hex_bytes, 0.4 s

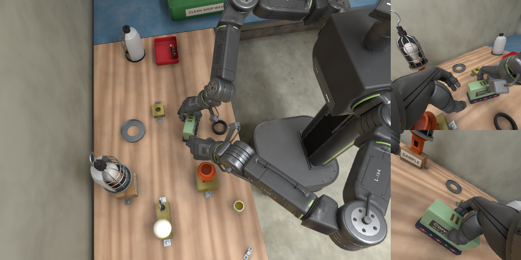R -52 896 438, -4 99 -11, -98 -2 18, 28, tips 12 17 104, 20 58 105, 5 58 104, -9 36 47, -18 35 43. L -10 802 320, 2 85 53, 100 0 -5, 30, tips 12 -18 105, 20 -61 106, 6 -61 106, -8 -34 56, -18 -33 50. Base. Camera 959, -3 91 40, 100 4 0

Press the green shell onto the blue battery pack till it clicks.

80380880F800800800D177D265B8948168AF83B8088AE84A8008008008008008008068028008008008009F0800800800800800800800800800800800800800800800800800800
